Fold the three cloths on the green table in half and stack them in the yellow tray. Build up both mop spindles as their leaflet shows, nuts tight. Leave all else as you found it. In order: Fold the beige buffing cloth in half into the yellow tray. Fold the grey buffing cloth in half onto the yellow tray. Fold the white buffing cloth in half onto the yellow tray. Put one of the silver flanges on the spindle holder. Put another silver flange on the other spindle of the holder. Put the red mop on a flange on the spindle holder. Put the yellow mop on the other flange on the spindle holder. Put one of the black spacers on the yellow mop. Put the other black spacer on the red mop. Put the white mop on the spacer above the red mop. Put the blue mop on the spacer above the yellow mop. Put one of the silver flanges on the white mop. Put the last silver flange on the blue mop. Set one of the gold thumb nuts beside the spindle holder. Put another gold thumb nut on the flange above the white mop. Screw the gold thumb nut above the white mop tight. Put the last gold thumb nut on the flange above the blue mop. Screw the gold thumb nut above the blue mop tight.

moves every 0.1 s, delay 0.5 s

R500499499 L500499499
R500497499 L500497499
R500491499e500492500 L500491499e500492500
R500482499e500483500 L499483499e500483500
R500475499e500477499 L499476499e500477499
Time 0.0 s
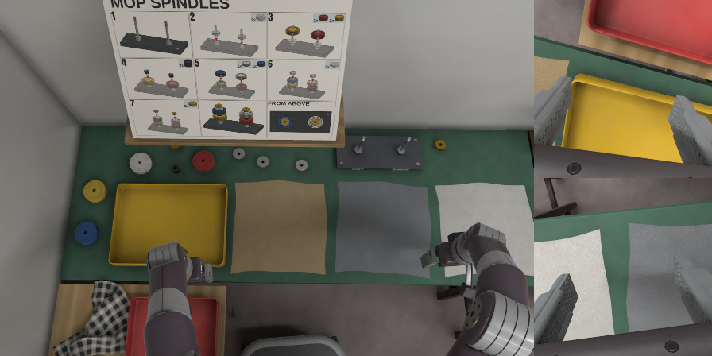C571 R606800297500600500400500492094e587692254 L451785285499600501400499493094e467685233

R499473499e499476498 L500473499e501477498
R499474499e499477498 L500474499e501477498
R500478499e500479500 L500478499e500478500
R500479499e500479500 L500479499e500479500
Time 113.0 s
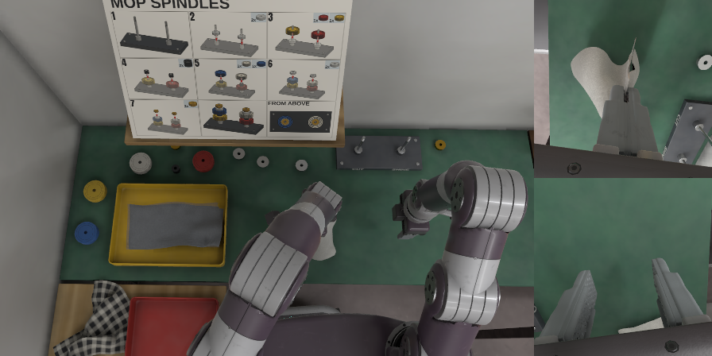C571 R581795319500600500499500400055e579671298 L521773317500599512502488599002e498664272

L487512503499500500500
L488513503499500500500
L488513503498500500500
L488513503
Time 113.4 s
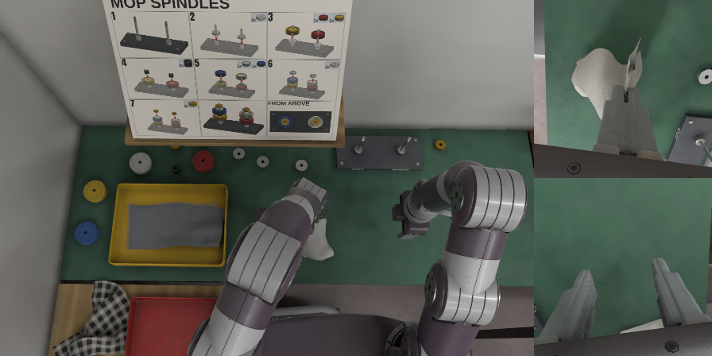C571 R581795319500600500499500400055e579671298 L516778319500600509502491600002e497666275

L487513503499500500500
L487513503499500500500
L487513503498500500500
L488513503
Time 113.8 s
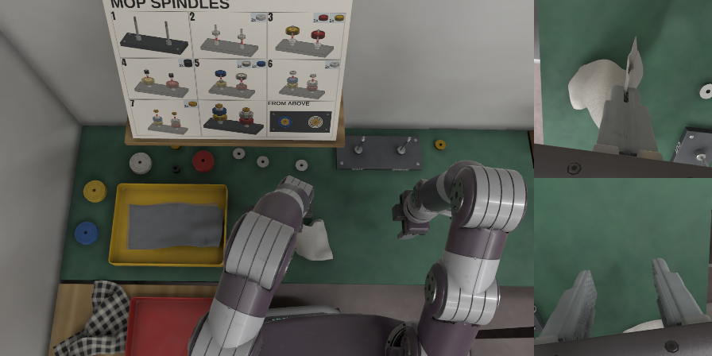C571 R581795319500600500499500400055e579671298 L511783321500600507502493600002e496669280

L488513503499500500500
L488513503499500501500
L488513503499500501500
L488513502499500500500
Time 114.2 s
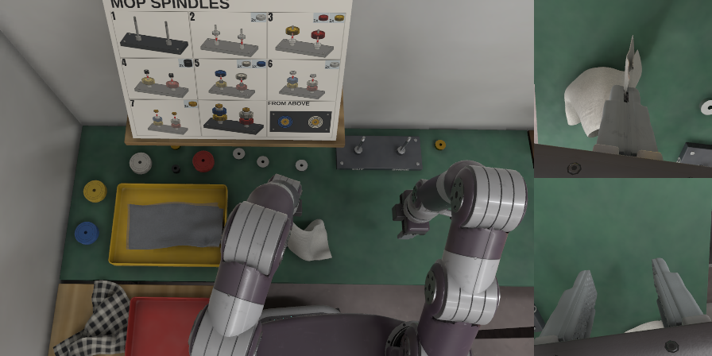C571 R581795319500600500499500400055e579671298 L505790323500600504502496600002e494674286

L488513503499500500500
L489513503499500500500
L490513502
L491512502
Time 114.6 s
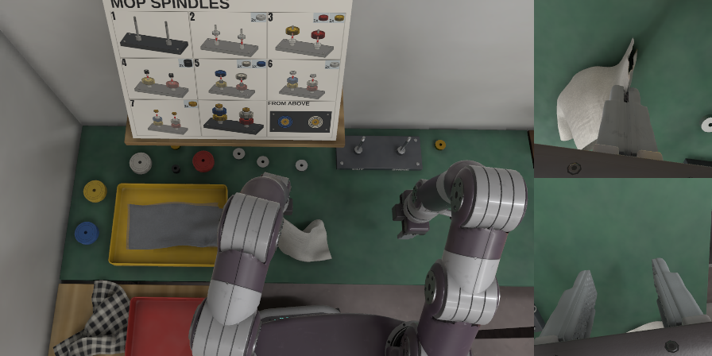C571 R581795319500600500499500400055e579671298 L500796325499600502502498600002e492679291

L491513502
L491513503
L492513503
L492512503
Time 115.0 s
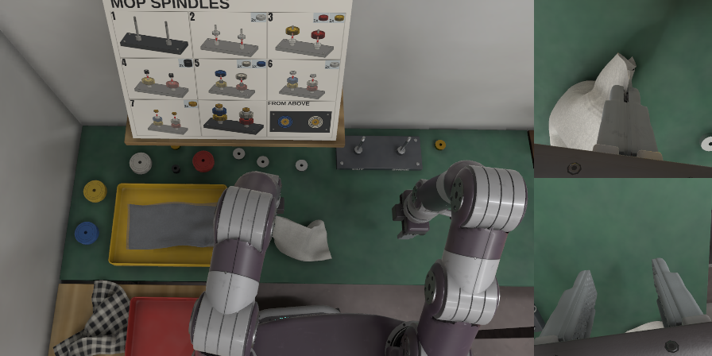C571 R581795319500600500499500400055e579671298 L496801326500600500502500600002e490682294

L491513502
L491513502
L492513502
L493511502
